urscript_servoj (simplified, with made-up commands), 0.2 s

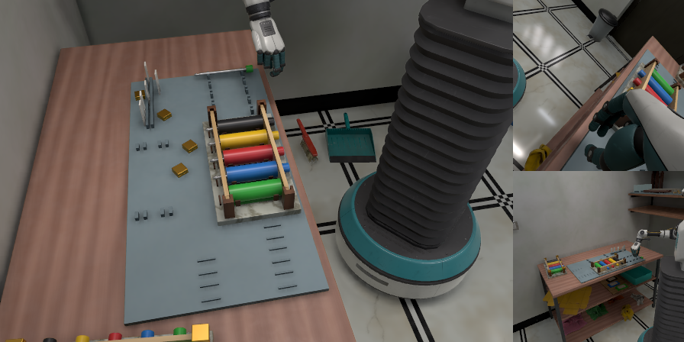R joints -1 65 100 93 -74 -57, 379 -427 929, -3 -5 -100, 45 89 -6, 17, tips 15 31 124, 23 62 125, 7 63 125, -10 40 66, -21 39 59. Torso joints 408. Base. Camera 1203 211 1621, -52 -44 -73, -64 77 -1
servoj([-0.0192, 1.1308, 1.7475, 1.6199, -1.2868, -1.0008])
rq_move(210)
set_thumb([0.015, 0.031, 0.124])
set_index([0.023, 0.062, 0.125])
set_middle([0.007, 0.063, 0.125])
set_ring([-0.010, 0.040, 0.066])
set_little([-0.021, 0.039, 0.059])
set_torso([0.408])
set_base([0.000, 0.000, 0.0000])

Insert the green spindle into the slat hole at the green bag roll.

servoj([0.0437, 1.1048, 1.5682, 1.5768, -1.3310, -1.0766])
set_middle([0.007, 0.062, 0.125])
set_base([0.000, 0.000, -0.0001])
